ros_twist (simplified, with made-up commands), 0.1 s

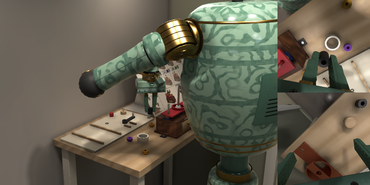R 446 -332 111, 1 -1 -100, 14 99 -1, 106. L 323 149 138, 0 1 -100, 38 92 0, 19. Base. Camera -888 939 697, 81 -49 -32, -52 -85 0

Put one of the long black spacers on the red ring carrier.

right_twist: {linear: {x: 0.000, y: 0.000, z: 0.000}, angular: {x: 0.00, y: 0.00, z: 0.00}}
right_gripper: {position: 0.106}
left_twist: {linear: {x: 0.031, y: -0.195, z: 0.119}, angular: {x: 0.00, y: 0.00, z: 0.00}}
left_gripper: {position: 0.000}
cmd_vel: {linear: {x: 0.000, y: 0.000}, angular: {z: 0.00}}
